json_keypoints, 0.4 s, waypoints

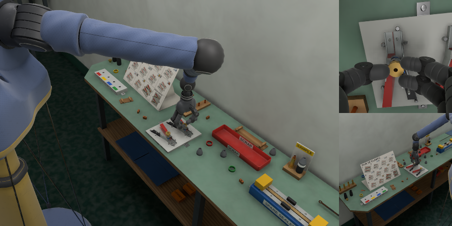R 479 -700 51, 0 0 -100, -66 75 0, 13, tips 0 -20 159, 15 16 161, -15 16 160. Base. Camera -801 -861 1163, 77 15 -63, 21 -98 2
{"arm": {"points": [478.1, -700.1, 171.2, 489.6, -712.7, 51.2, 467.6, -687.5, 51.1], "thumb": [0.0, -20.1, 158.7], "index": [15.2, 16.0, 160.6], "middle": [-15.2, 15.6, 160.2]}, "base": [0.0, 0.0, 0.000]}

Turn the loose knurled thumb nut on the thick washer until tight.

{"arm": {"points": [477.2, -699.9, 169.6, 476.9, -710.8, 49.6, 477.6, -690.8, 49.5], "thumb": [0.0, -15.1, 156.7], "index": [15.2, 10.1, 156.6], "middle": [-15.2, 9.6, 157.3]}}
